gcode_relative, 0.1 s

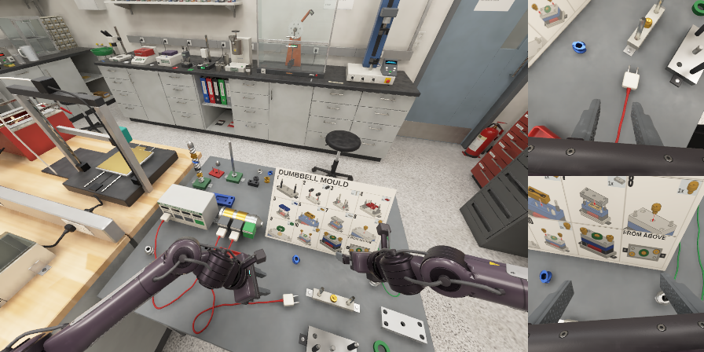R 385 -329 151, 54 -7 -84, -13 -99 0, 110. L 346 -29 122, 7 -54 -84, -99 -13 0, 39. Base. Camera 136 -10 757, 73 -7 -68, -10 -100 0

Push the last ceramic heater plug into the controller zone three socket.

T2 G91 G1 X-6.2 Y-7.5 Z-11.4 A0.1 B0.0 C-3.3 S38.6
